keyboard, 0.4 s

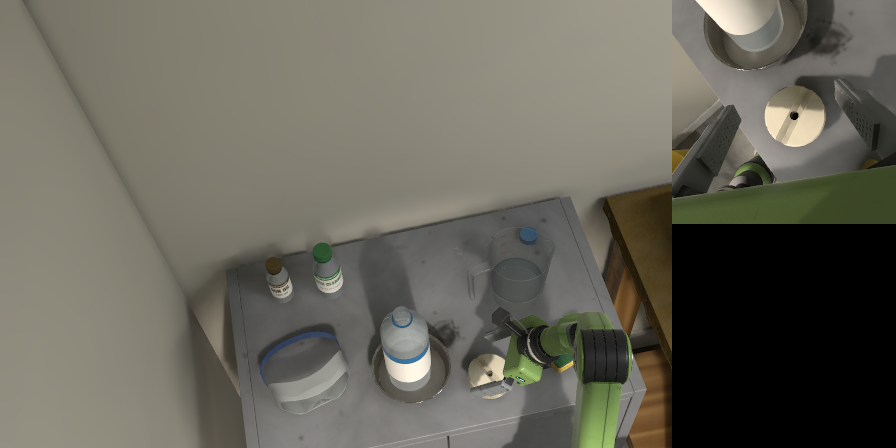R 85 1528 690, -59 79 17, 30 2 95, 104. Camera 1605, -10 83 55, 99 12 0

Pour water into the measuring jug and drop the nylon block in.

> d16 f7 s3 e2 l3
